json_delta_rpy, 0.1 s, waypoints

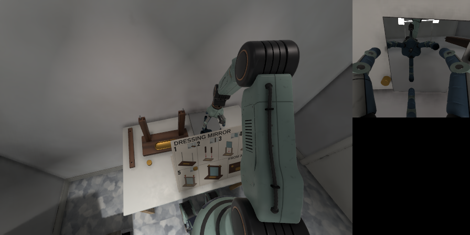R 458 -176 54, 0 0 -100, 58 81 0, 136, tips 0 -78 147, 65 36 148, -65 38 147. Base. Camera 45 188 758, 58 -18 -80, -30 -96 0

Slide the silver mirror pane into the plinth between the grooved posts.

{"arm": {"position": {"x": 0.0, "y": 0.0, "z": 3.0}, "rotation": {"roll": 0.0, "pitch": 0.0, "yaw": -12.0}, "grip": 0.98, "index": {"index_x": 2.2, "index_y": 2.1, "index_z": -1.1}, "middle": {"middle_x": -2.1, "middle_y": 0.4, "middle_z": -0.8}}, "base": {"forward": -0.1, "left": 0.1, "turn_left": 0.0}}
